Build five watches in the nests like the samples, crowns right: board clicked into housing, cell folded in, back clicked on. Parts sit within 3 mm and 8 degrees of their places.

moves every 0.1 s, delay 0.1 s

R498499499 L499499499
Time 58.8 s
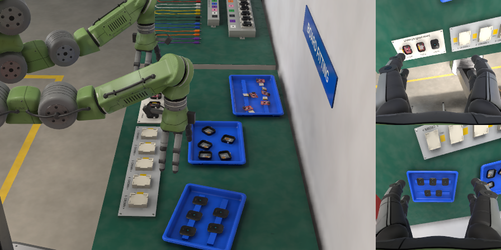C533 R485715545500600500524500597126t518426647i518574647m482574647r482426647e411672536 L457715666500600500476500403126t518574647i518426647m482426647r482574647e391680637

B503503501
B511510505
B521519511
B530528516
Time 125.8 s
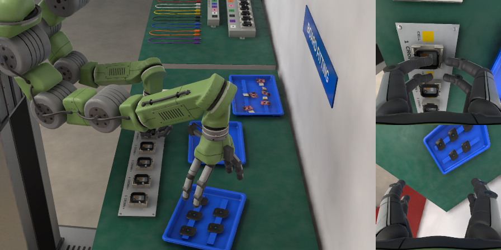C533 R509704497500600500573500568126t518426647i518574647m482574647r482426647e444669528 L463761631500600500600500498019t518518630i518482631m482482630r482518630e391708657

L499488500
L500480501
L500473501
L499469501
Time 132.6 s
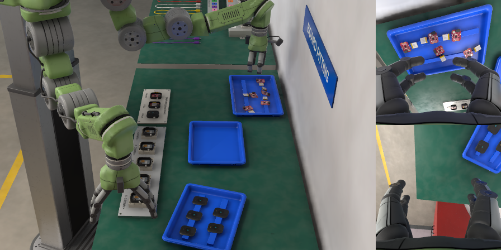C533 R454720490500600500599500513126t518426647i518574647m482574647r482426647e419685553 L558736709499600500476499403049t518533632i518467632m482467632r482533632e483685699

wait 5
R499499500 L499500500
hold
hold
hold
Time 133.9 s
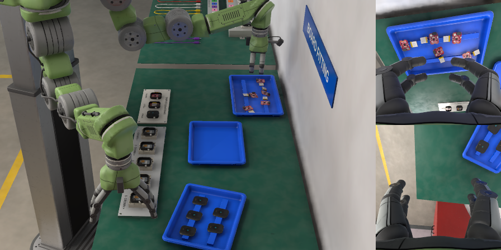C533 R454720490500600500599500513126t518426647i518574647m482574647r482426647e419685553 L559737708500600500488500401041t518529631i518471630m482471631r482529631e483685699

L502507494500466500500t500496499i500503499m500503499r500497499
L503508494500461500500t500498500i500502500m500502500r500498500
L503508493500459500500i500502499m500502499r500498499
L502508493499459500500t500498499i500505498m500505498r500495498
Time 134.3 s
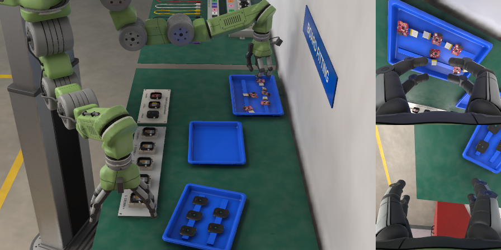C533 R454720490500600500599500513126t518426647i518574647m482574647r482426647e419685553 L560740705500600500541500409035t518525630i518474630m482474630r482526630e484690698

L503508493500459499500t500501500i500501500m500501500r500499500
L503508493500459499500t500501501i500499501m500499501r500501501
L502508493500459500500t500501501
L502508493500459500500
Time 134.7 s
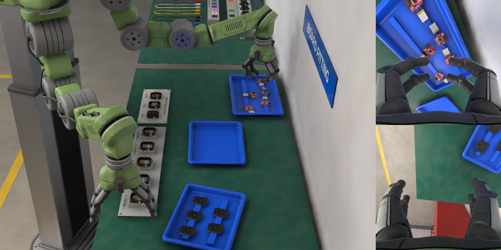C533 R454720490500600500599500513126t518426647i518574647m482574647r482426647e419685553 L562744702500600500587500450034t518526631i518475630m482475630r482525630e486695696

L503508493500459499500
L503509493499459499500
L503508494499459500500
L503508494500459500500
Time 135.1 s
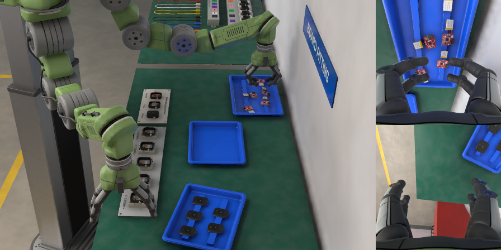C533 R454720490500600500599500513126t518426647i518574647m482574647r482426647e419685553 L564748699501600500599499510034t518525631i518475630m482475630r482525631e487699695

L503508493500459500500
L502509493500458500500
L503508493500458499500
L503508493500459499500
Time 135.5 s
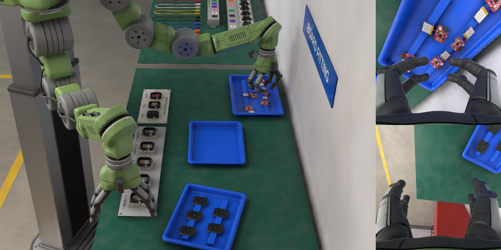C533 R454720490500600500599500513126t518426647i518574647m482574647r482426647e419685553 L565752696500600501574500567034t518525631i518475630m482474630r482525631e489702694

L502507494499462500500
L502507495499465500500
L502505495500471500500
L501504496500478500500
